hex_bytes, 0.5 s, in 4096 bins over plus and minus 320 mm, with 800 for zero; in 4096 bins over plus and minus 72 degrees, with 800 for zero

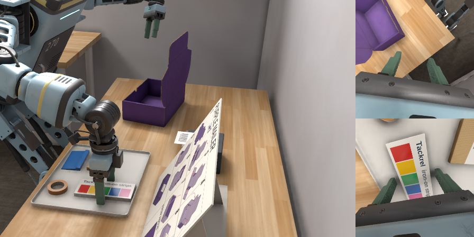R -161 641 850, 0 100 0, 10 0 99, 89. L -95 440 1658, -13 90 -41, -49 30 82, 60. Base. Camera 656, 2 45 89, 100 -4 0

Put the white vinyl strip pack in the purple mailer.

8028027FE7FD7FF7FF45E800800800800800800739800800800
